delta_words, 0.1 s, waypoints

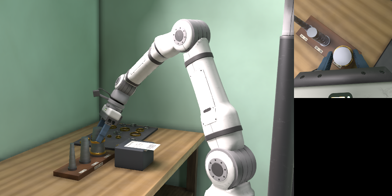R -180 376 1320, -47 87 -17, -34 0 94, 55. Base. Camera 465, 0 17 99, 100 -2 0

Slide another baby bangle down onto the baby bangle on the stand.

R down 14 cw 1 close 8 B501500500
